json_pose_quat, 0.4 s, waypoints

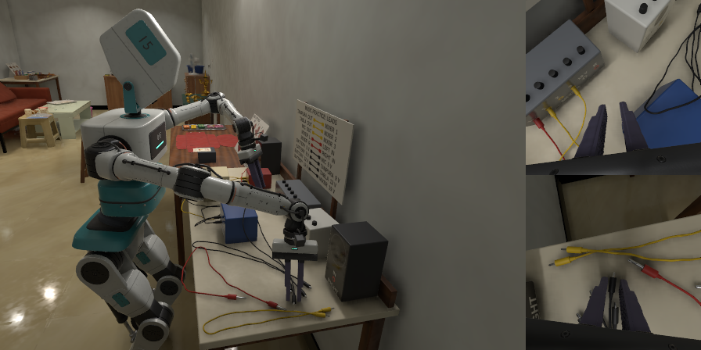R 622 -396 17, 2 -26 -96, -99 13 -5, 21. L 526 74 166, 32 -13 -94, -38 -93 0, 23. Base. Camera 487 -1160 696, 4 93 -36, 100 -2 4
{"right": {"position": [0.622, -0.396, 0.017], "rotation": [0.080, 0.652, -0.746, 0.106], "gripper": 0.021}, "left": {"position": [0.526, 0.074, 0.166], "rotation": [0.035, 0.966, -0.190, 0.171], "gripper": 0.023}, "base": [0.000, 0.000, 0.000]}

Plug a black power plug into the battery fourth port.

{"right": {"position": [0.623, -0.392, 0.017]}}
